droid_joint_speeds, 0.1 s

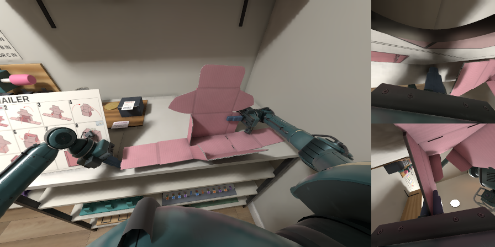R joints 43 50 -43 46 -22 103 -99, 488 -332 934, 2 99 12, -100 2 6, 3. L joints 37 43 -39 103 79 -88 39, 441 169 836, -2 -47 -88, -2 -88 47, 0. Torso joints 355. Base. Head -15 41. Camera 110 -22 1291, 72 -20 -66, -27 -96 0

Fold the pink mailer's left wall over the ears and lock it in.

[0.09, -0.08, -0.04, -0.16, -0.02, 0.09, 0.12, 1.00, 0.15, -0.23, -0.11, 0.11, -0.12, -0.08, 0.33, 1.00, 0.000, 0.000, 0.000, 0.00, 0.00, 0.00]
